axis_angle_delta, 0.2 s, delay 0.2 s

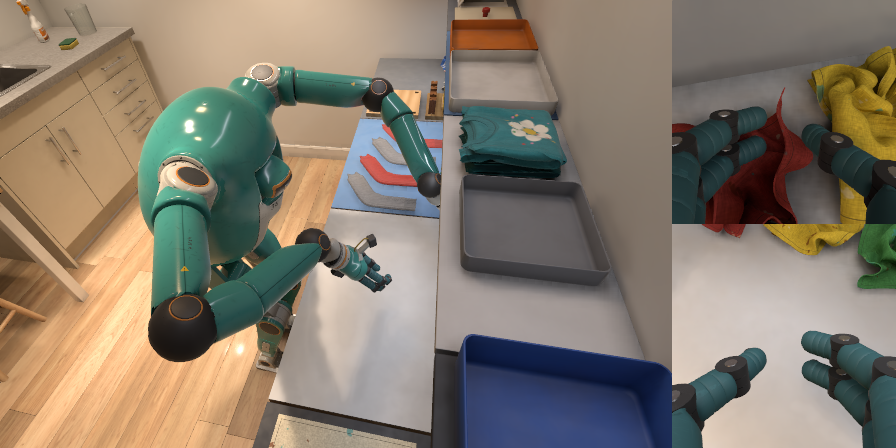R 457 -175 131, 53 37 -76, 57 -82 1, 24, tips 0 -21 145, 12 20 146, -12 20 147. L 728 41 51, 72 -21 -67, -28 -96 0, 24, tips 0 21 145, 12 -20 147, -12 -20 146. Base. Camera 526 -729 877, -20 67 -71, 97 22 -7

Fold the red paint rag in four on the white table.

right position: 0.0 0.0 0.0; gripper: 2.4; thumb: 0.0 -0.1 0.0; index: 0.0 0.0 0.0
left position: 1.9 -0.5 -1.8; rotation: -0.16 0.87 0.46 0.5; gripper: 2.4; thumb: 0.0 0.1 0.0; index: 0.0 0.0 0.0; middle: 0.0 0.0 0.0
base: 0.0 0.0 0.0
